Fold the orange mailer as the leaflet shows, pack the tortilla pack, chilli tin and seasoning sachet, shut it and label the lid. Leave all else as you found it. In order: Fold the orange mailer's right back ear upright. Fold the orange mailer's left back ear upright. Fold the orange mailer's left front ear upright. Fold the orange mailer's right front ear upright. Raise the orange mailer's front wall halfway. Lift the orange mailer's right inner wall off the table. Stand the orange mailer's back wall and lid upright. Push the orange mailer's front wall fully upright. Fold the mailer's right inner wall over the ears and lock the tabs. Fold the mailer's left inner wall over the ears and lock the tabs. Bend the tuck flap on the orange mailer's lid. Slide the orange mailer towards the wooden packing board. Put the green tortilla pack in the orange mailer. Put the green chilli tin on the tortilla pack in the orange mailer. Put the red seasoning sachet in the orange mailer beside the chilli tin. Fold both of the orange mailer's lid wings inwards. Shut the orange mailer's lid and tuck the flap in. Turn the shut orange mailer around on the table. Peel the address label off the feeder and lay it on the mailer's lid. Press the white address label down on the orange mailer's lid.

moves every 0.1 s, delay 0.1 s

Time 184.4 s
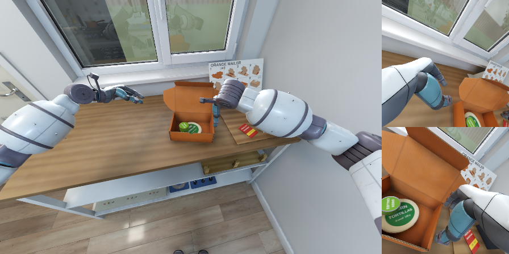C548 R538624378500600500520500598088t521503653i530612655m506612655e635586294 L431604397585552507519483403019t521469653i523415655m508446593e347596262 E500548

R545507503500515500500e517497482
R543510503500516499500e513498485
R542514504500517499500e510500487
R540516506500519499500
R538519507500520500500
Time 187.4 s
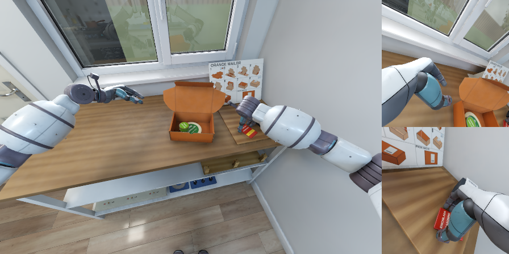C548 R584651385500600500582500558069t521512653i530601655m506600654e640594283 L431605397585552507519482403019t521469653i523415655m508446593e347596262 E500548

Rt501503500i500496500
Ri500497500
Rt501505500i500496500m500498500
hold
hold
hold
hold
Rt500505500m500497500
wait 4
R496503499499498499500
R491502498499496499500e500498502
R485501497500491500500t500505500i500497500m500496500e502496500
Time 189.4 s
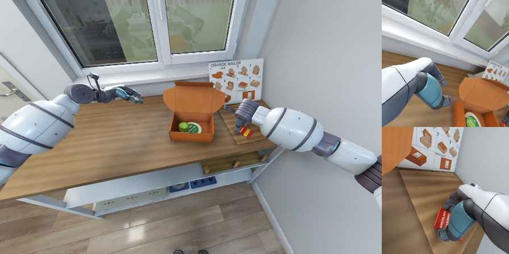C548 R573650382501600500558499581063t521514653i530597655m506598655e642591281 L431605397585552507519482403019t521469653i523415655m508446593e347596262 E500548

R481502496500480501500
R481502496500480501500e507493496
R481502495500480501500
R480502495500480500500
R481502496499480501500
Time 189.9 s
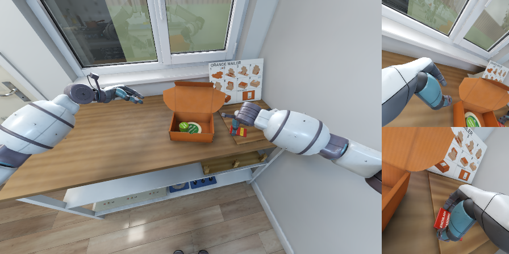C548 R564650380501600500530499595063t521514653i530597655m506598655e645589279 L431604397585552507519482403019t521469653i523415655m508446593e347596262 E500548

R481502496499479501500
R481502496499479501500
R480502495500479501500
R480502496499480501500e502493501
R482502496499481501500t500506500i500498500m500496499e501493503
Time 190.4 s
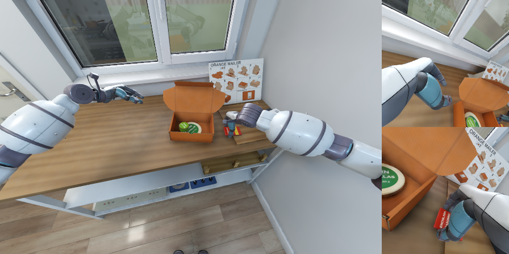C548 R554650378501600501494499600061t521515653i530596655m506596655e646586279 L431604397585552507519482403019t521469653i523415655m508446593e347596262 E500548

R489501498499488501500t501505500i500498500m500501500
R496501499500495501500t500501500i500502500m500503500
hold
R500500500
hold
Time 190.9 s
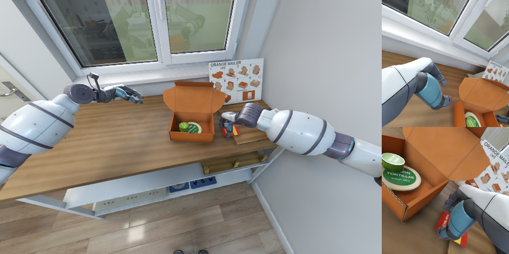C548 R550650377500600500479500598058t521519653i530597655m506597654e646585279 L431604397585552507519482403019t521469653i523415655m508446593e347596262 E500548

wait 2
R500500500 L500500500
R500498500t500497500i500503500m500504500
R501494500t500493500i500507500m500507500
R504490500t500490500i500510500m500510500
R509487500t500489500i500511500m500510500
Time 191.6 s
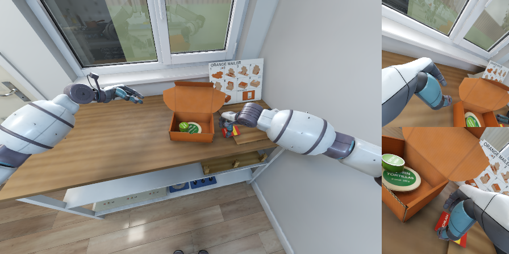C548 R551648377500600500480500598071t521512653i530604655m506604654e647584279 L431604397585552507519482403019t521469653i523415655m508446593e347596262 E500548

R515487501500502497500t500491500i500508500m500508500
R520489502501506493500
R523494502501509489500
R526497501501511487500
R521498501501509488500
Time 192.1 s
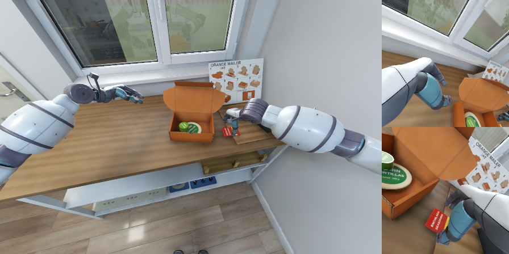C548 R560644378511599501488500599088t521504653i530612655m506612654e648582279 L431604397585552507519482403019t521469653i523415655m508446593e347596262 E500548

hold
R502500500
hold
hold
R490503499500499502500t500503500i500497500m500497500
R480505497500498505500t500504500i500499500m500499500e497503503
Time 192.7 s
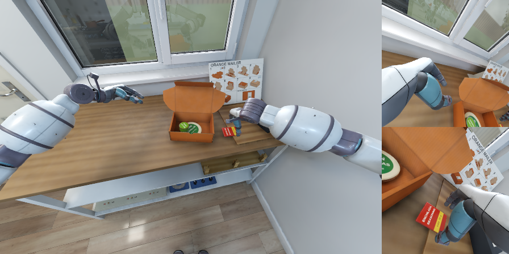C548 R565643378519598501494500600088t521504653i530612655m506612654e647582280 L431604397585552507519482403019t521469653i523415655m508446593e347596262 E500548

R476507496500497507500t500502500m500499500
R478507497500498507500t500501500i500499500m500499500
R483511498500498506500
R489512499
R495513500500499502500
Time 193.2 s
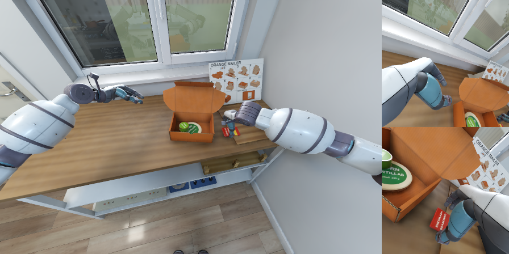C548 R554648377508600501490500600083t521506653i530609655m506610654e645586281 L431604397585552507519482403019t521469653i523415655m508446593e347596262 E500548

R498513499
R500510499
hold
hold
Rt500502500i500499500m501498501
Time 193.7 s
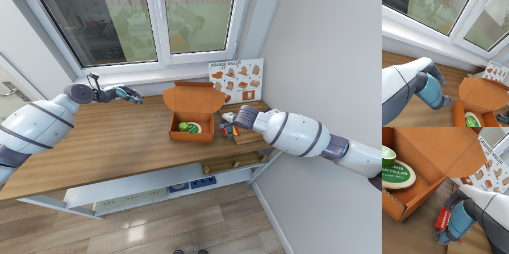C548 R553651377507600502490499599082t521506653i530609655m505610654e645587280 L431604397585552507519482403019t521469653i523415655m508446593e347596262 E500548

Rt500505500i500495500m501494501
Rt500508500i500492500m501491501
Rt500510500i500490500m500488501
Rt500501500i500499500m500499500
Rt500504500i500498500m500502500
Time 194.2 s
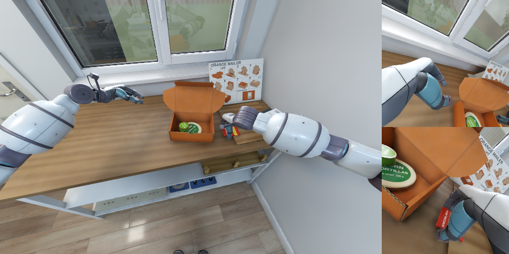C548 R553652376507600502490499599067t521514653i530601655m506601655e645588280 L431605397585552507519482403019t521469653i523415655m508446593e347596262 E500548

Rt500508499i500496499m500501499
R501500500t500510500i500494500m500498500
Rt501510500i500493500m500497500
Ri500492500m500496500
hold
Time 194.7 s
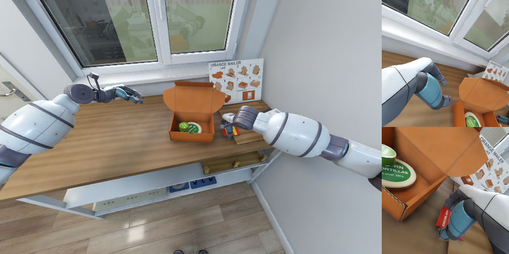C548 R553652377507600501490499599063t521517653i530600655m506602655e645587280 L431604397585552507519482403019t521469653i523415655m508446593e347596262 E500548

hold
Rt501509499
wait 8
R501500500
hold
hold
hold
R500496500
R500490500
R500480500500501501500
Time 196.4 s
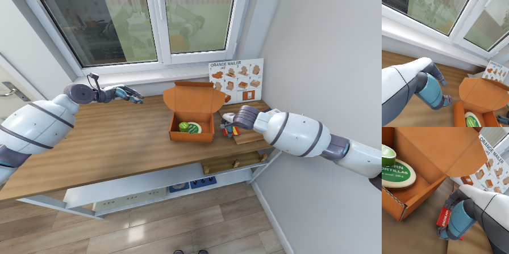C548 R553650377507600501490499599062t521518653i530600655m506601655e645587280 L431604397585552507519482403019t521469653i523415655m508446593e347596262 E500548

R500473500499500503500e506487501
R501464500499500504500e508482500
R501461500499500505500e508482499
R501471500
hold
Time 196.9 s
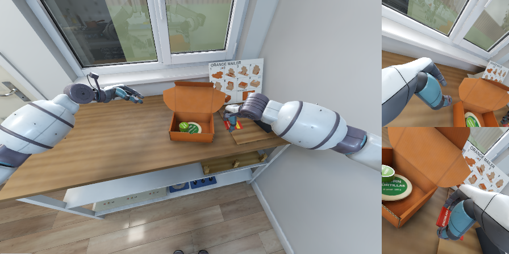C548 R553634377501600501490499600062t521518653i530600655m506601655e648580280 L431604397585552507519482403019t521469653i523415655m508446593e347596262 E500548

hold
R500500501500500501500
hold
R500500500
R497499499500501500500
